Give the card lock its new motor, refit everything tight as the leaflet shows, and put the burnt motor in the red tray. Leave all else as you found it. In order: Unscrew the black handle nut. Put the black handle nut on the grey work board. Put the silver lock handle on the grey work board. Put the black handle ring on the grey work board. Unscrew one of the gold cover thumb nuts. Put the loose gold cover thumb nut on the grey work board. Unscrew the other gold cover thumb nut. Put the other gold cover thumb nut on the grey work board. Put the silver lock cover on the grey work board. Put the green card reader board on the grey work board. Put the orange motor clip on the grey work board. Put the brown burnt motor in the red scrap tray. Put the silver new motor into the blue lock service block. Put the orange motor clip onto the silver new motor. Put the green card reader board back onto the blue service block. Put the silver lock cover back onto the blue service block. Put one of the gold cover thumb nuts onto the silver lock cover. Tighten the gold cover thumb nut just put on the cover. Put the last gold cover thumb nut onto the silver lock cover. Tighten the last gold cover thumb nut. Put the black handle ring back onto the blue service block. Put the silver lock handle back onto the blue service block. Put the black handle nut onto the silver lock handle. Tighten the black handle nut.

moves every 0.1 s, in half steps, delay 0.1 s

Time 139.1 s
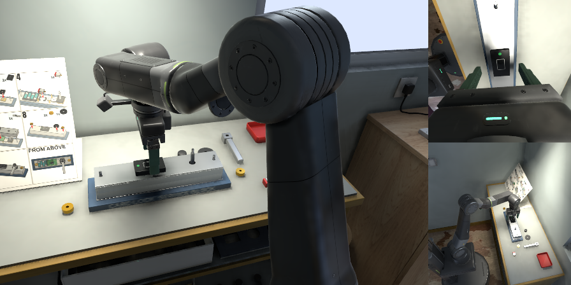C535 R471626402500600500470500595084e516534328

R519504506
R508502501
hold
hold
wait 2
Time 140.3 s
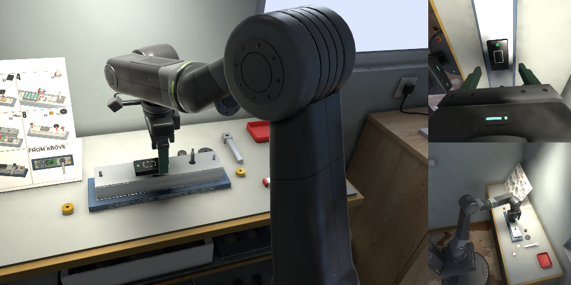C535 R474627403500600500470500595084e518534329

R502530498
R502540500
R502542500
R502536498
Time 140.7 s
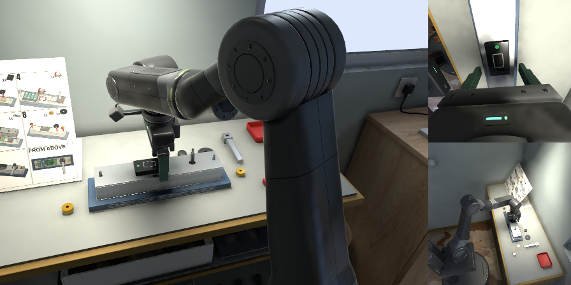C535 R474634404500600500470500595084e516535331

R500524498
R500510498
R502502498
hold
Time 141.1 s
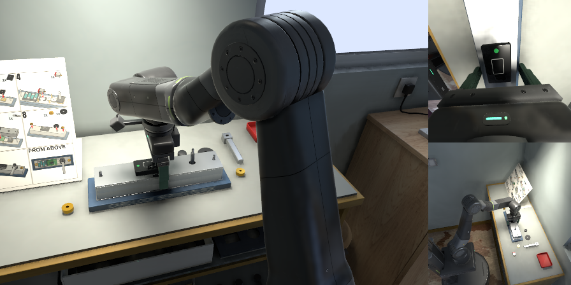C535 R474639404500600500470500595084e515536333

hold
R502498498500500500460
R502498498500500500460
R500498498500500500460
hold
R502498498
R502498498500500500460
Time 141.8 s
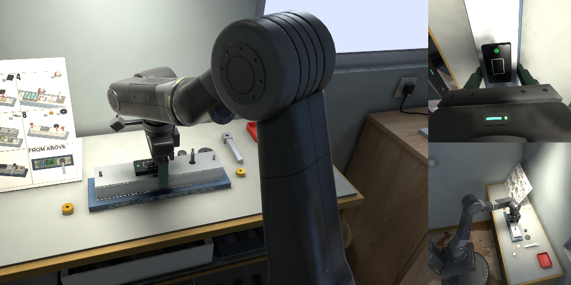C535 R474639403500600500470500595068e515536333

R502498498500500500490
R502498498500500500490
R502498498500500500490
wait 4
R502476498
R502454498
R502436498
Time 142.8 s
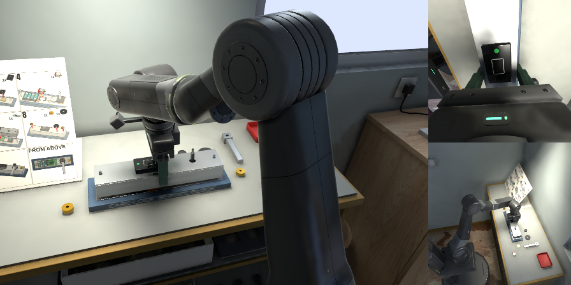C535 R474636403500600500470500595068e515536332

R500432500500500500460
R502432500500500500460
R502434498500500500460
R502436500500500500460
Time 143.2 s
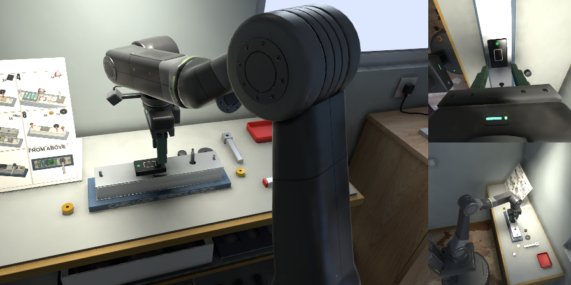C535 R474621404500600500470500595041e519533328

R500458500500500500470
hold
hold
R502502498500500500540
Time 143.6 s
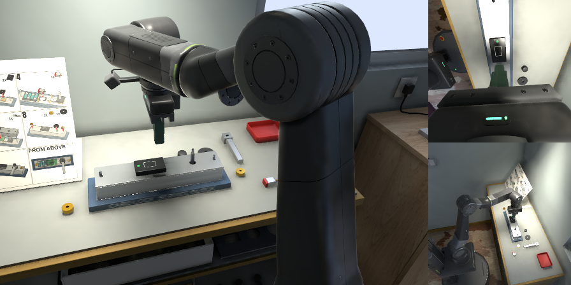C535 R474614404500600500470500595000e520532327

R502514498500500500540
R502532498500500500540
R502546498500500500540
R502548496500500502540
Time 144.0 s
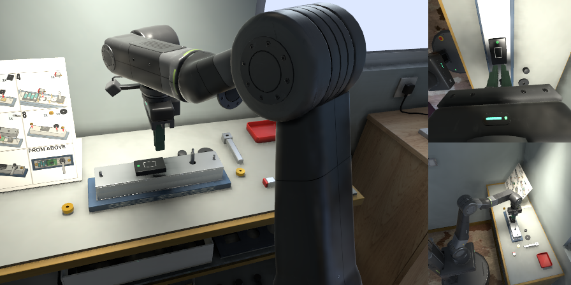C535 R474619404501600500470500595017e519533328

R502536496500500502540
R502522498500500500538
hold
hold
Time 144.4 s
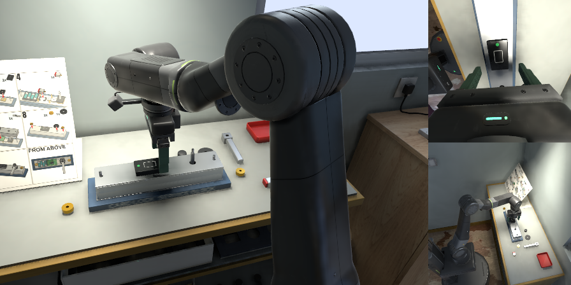C535 R474626403500600499470501595084e518534329

R502498498
hold
R502502498
R500514498
R500530498
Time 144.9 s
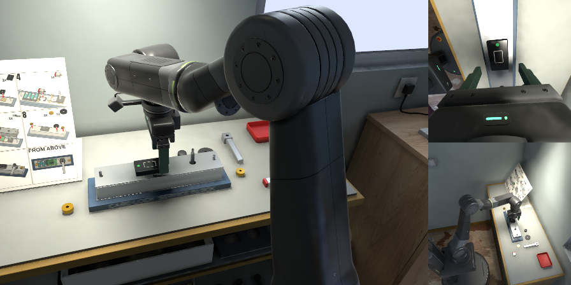C535 R474627403500600500470500595084e518534329

R502540498502500500500
R502542500
R502536498
R502526498
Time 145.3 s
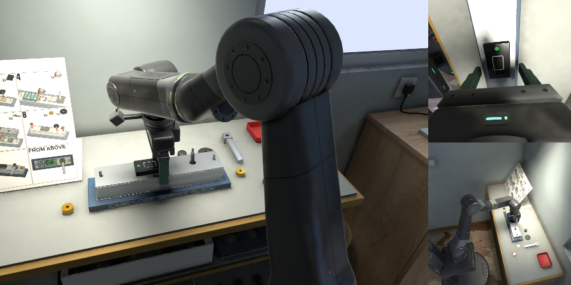C535 R474636403500600500470500595084e516535332

R502512498
hold
hold
R502496498500500502460
R500498498500500502460
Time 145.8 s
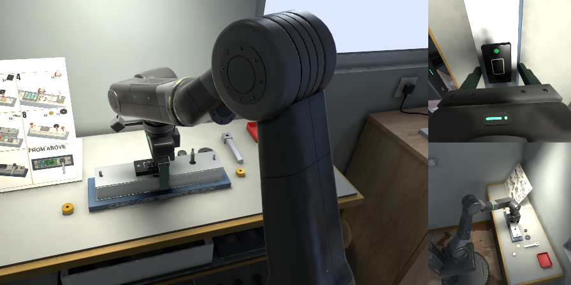C535 R474639403500600500470500595084e515536333

R500498498500500500460
hold
R502498498500500500460
R502498498500500500490
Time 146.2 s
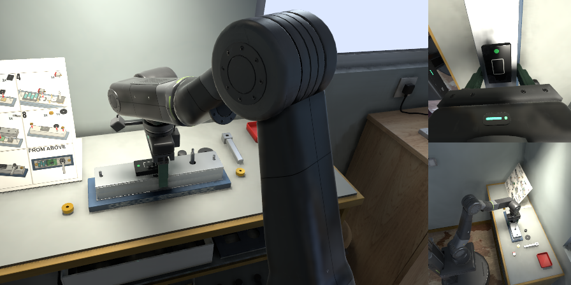C535 R474639403500600500470500595068e515536333

R502498498500500500490
R502498498500500500490
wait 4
R502476500
R502454500
R502436498
R502430498
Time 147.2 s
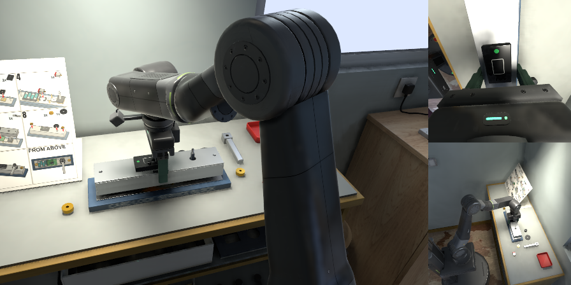C535 R474632403500600500470500595068e517534330

R502428498
R502430498
R500432500
R499442508
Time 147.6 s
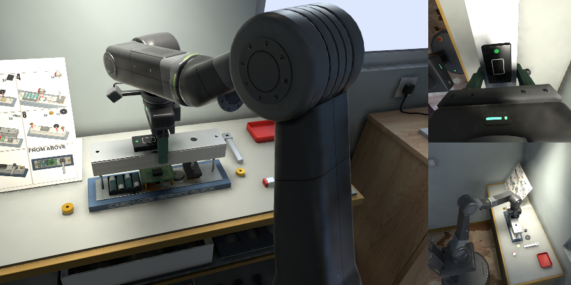C535 R474619403500600500470500595068e520533327

R494478536
R489516567
R483540589
R482552599
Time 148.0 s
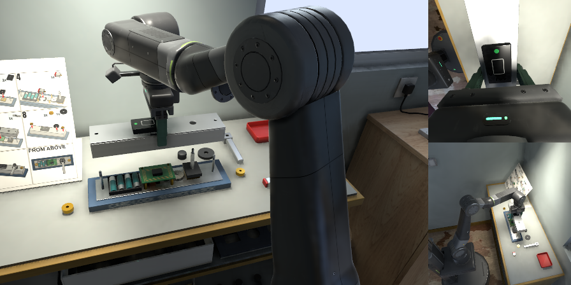C535 R473614411500600500470500595068e517535333

R482558601
R482562601
R482564595
R485566587
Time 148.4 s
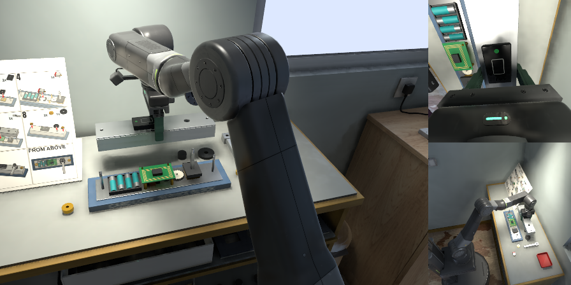C535 R468627434500600499470501595068e507549352

R488560563
R492550539
R498532516
R502518502
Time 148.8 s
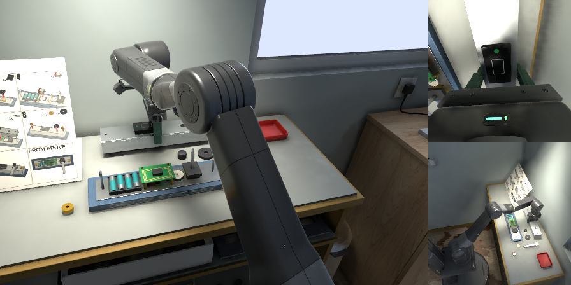C535 R465641449500600500470500595068e501564365

R500506498
hold
hold
R502496498
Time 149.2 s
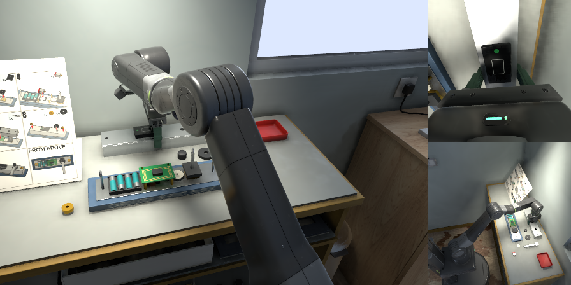C535 R465644449500600500470500595068e501565366

R502498498500500500514
hold
hold
hold
R502496498
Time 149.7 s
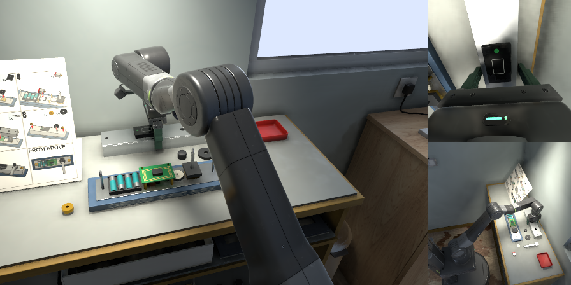C535 R465644449500600500470500595082e501565366

R502478498
R502458498
R503444492
R504442482
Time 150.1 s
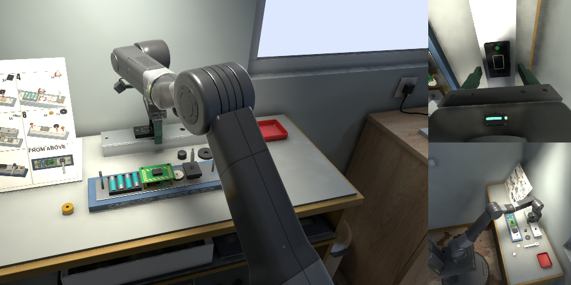C535 R465637449500600500470500595082e502563364

R507452452
R512464423
R518470401
R519478391
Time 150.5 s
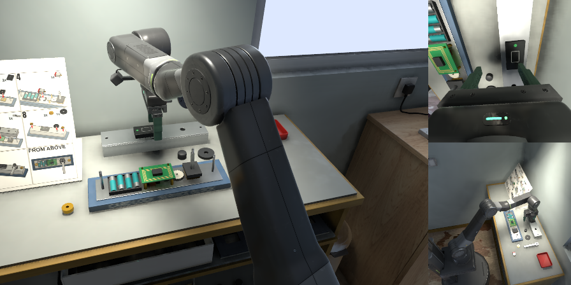C535 R467629437500600500470500595082e505554356

R519486387
R519490387
R518492401
R514496419
